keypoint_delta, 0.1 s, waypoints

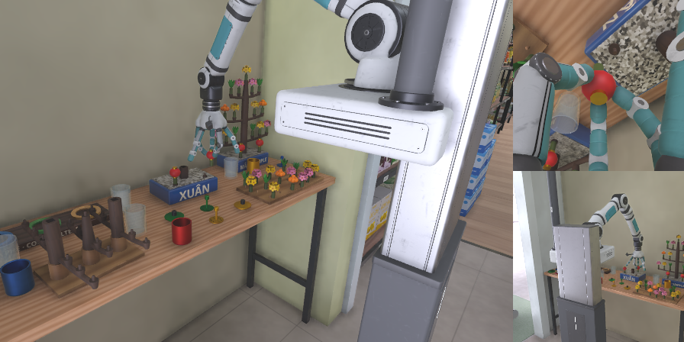R -140 354 1132, 1 100 0, -63 0 77, 28, tips 0 -21 145, 100 -32 140, 13 18 146, -13 18 146, -89 -29 145. Base. Camera 500, 2 34 94, 100 -5 0

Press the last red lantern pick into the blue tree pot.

R487506495489499512505499487t500528481i501500499m484477483r516477484l500500500 B500501500
